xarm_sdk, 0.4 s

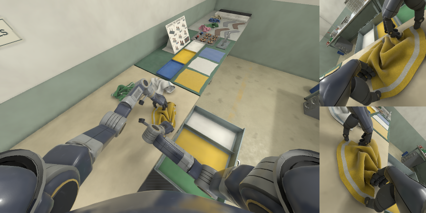R 381 -24 820, 0 0 -100, 76 -65 0, 40, tips 15 19 124, 21 74 126, 4 74 125, -12 75 121, -27 77 110. L 570 2 820, 8 -2 -100, 27 96 0, 39, tips 15 -19 124, 21 -74 125, 4 -74 125, -13 -75 122, -28 -77 109. Base. Head 0 54. Camera 106 0 1489, 58 0 -81, 0 -100 0
right.set_servo_cartesian([380.6, -24.4, 820.3, -179.9, -0.1, 49.5])
right.set_gripper_position(351)
right.move_thumb(15.2, 19.5, 124.2)
right.move_index(20.7, 74.5, 125.6)
right.move_middle(3.6, 73.8, 125.5)
right.move_ring(-12.1, 75.1, 121.2)
right.move_little(-27.3, 76.6, 109.6)
left.set_servo_cartesian([570.3, 1.6, 819.7, 180.0, 5.0, 164.3])
left.set_gripper_position(348)
left.move_thumb(15.0, -19.4, 124.4)
left.move_index(20.8, -73.8, 125.5)
left.move_middle(3.9, -73.6, 125.1)
left.move_ring(-12.5, -74.9, 121.6)
left.move_little(-27.6, -76.6, 109.2)
base.move(0.0, 0.0, 0.0)
head.move(0.0, 54.4)

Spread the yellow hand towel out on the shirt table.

right.set_servo_cartesian([381.2, -24.4, 815.8, -179.9, -0.1, 49.5])
right.set_gripper_position(349)
right.move_thumb(15.3, 19.1, 124.1)
right.move_index(21.7, 74.5, 124.6)
right.move_middle(3.6, 73.7, 125.5)
right.move_ring(-12.1, 75.0, 121.2)
right.move_little(-27.3, 76.4, 109.6)
left.set_servo_cartesian([570.6, 1.4, 815.7, 180.0, 5.0, 164.3])
left.move_thumb(15.1, -19.3, 124.4)
left.move_index(21.2, -73.5, 125.5)
left.move_middle(3.9, -74.1, 125.1)
left.move_ring(-12.6, -74.5, 121.6)
left.move_little(-27.5, -76.4, 109.2)
base.move(-0.1, -0.1, 0.0)
head.move(0.1, 54.4)
